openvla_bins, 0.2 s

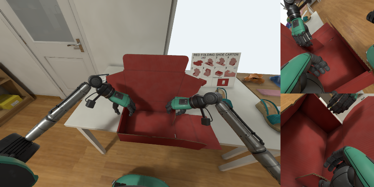R 196 114 561, 1 57 82, -95 -26 18, 29, tips 15 25 124, 20 71 126, 4 68 125, -13 66 122, -28 67 110. L -85 105 512, 0 72 69, -100 -5 6, 50, tips 16 -15 124, 21 -80 125, 4 -81 125, -13 -81 122, -28 -81 109. Base. Head 7 39. Camera 1357, -1 -73 -69

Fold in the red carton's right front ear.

139 120 104 107 124 136 85 128 128 128 128 128 128 128 128 128 128 131 128 129 131 128 164 123 128 129 124 123 146 128 128 128 128 128 128 128 128 128 128 129 127 128 128 128 128 128 128 128 128
